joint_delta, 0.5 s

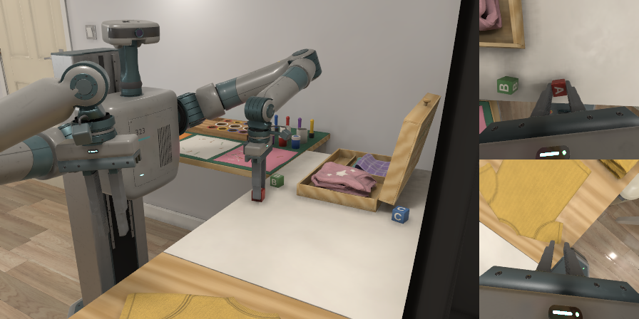R joints 125 76 -93 119 -70 110 -74, 434 -445 182, 8 0 -100, -86 -50 -7, 24. L joints 116 35 -108 135 -77 74 106, 415 134 25, 0 0 -100, 20 -98 0, 33. Torso joints 465. Base. Camera 980 -897 549, -49 80 -33, 85 52 -1

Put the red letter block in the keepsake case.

L524507522489543521475490
